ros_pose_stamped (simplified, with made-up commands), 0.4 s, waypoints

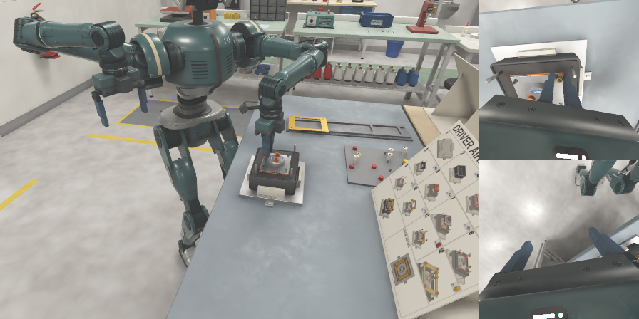R 250 -379 235, 0 0 -100, -18 98 0, 110. L 453 -17 86, 0 -1 -100, -39 92 -1, 18. Base. Camera 1060 -592 604, -66 50 -56, 60 80 1
right_pose: {position: {x: 0.2499, y: -0.3793, z: 0.2348}, orientation: {x: 0.091, y: -0.996, z: 0.000, w: 0.002}}
right_gripper: {position: 0.1100}
left_pose: {position: {x: 0.4534, y: -0.0169, z: 0.0862}, orientation: {x: 0.201, y: -0.980, z: 0.004, w: 0.002}}
left_gripper: {position: 0.0182}
base: {forward: 0.0000, left: 0.0000, turn_left: 0.000}

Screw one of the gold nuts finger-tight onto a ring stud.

right_pose: {position: {x: 0.2498, y: -0.3792, z: 0.2349}, orientation: {x: 0.091, y: -0.996, z: 0.000, w: 0.002}}
left_pose: {position: {x: 0.4537, y: -0.0163, z: 0.0858}, orientation: {x: 0.633, y: -0.774, z: 0.001, w: 0.003}}
base: {forward: -0.0002, left: 0.0001, turn_left: 0.000}
